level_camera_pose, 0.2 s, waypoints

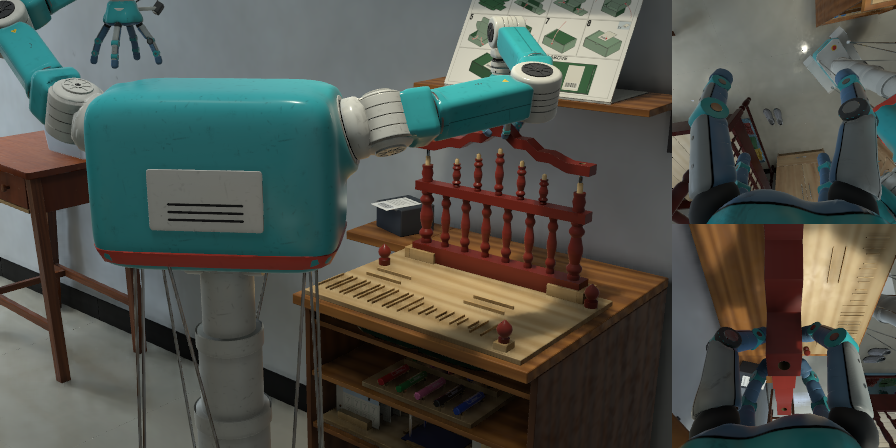R 361 397 1949, 0 100 0, -100 0 -6, 42, tips 0 -27 122, 28 0 122, 0 28 122, -28 0 122. L -463 242 2004, 0 100 0, 99 0 -11, 126, tips 0 73 123, 73 0 123, 0 -73 123, -73 0 123. Base. Camera 746, 0 30 95, 100 1 0
R590599737500600500400500494042t500500500i500500500m500500500r500500500 L384560751500600500599500489126t500500500i500500500m500500500r500500500 B500500500

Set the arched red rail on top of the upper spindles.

R590600738500600500400500494027t500524489i467500482m500468483r533500482
